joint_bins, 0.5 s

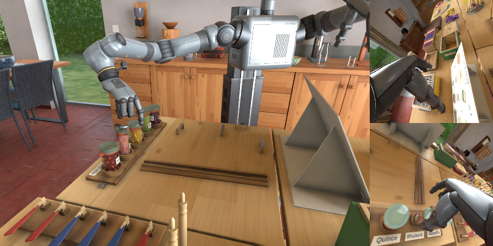R joints -9 74 29 69 101 -86 -63, 402 -677 152, 0 0 -100, 82 57 0, 54, tips 15 -1 123, 28 96 125, 6 43 71, -13 40 64. L joints 102 41 -63 79 -108 89 -121, 589 -44 384, 0 0 -100, -100 0 0, 96, tips 17 13 122, 29 -106 123, 6 -107 125, -18 -107 121. Torso joints 661. Base. Camera 1136 -672 458, -88 22 -41, 25 97 0

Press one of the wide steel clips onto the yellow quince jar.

100 116 138 183 146 107 101 152 128 129 129 128 125 128 128 128 129 128 128 129 128 128 128 128 128 128 128 255 128 128 128 128 128 128 128 128 128 128 128 128 127 128 128 128
